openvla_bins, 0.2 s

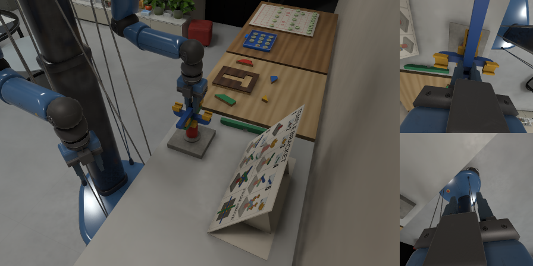R -318 108 810, -1 70 72, -81 41 -42, 46. L -28 -93 1012, -2 69 72, -92 -30 27, 18. Base. Camera 842, 2 -70 -72

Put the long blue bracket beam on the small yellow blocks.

128 128 128 128 128 128 126 128 128 128 128 129 129 124 128 128 128
